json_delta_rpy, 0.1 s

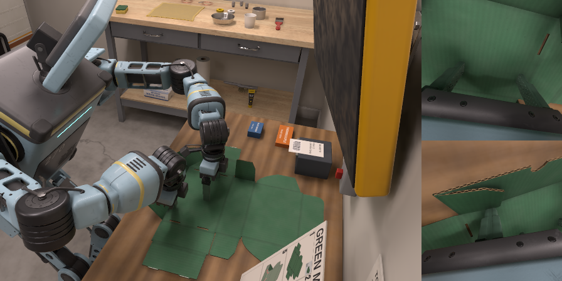R 499 -51 23, -7 25 -97, 0 97 25, 0. L 584 66 15, 1 0 -100, 0 100 0, 100. Base. Camera 802 -722 803, -22 77 -60, 95 30 3

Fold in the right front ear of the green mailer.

{"right": {"position": {"x": 19.4, "y": -7.0, "z": 2.1}, "rotation": {"roll": -1.3, "pitch": -0.9, "yaw": 0.0}}}
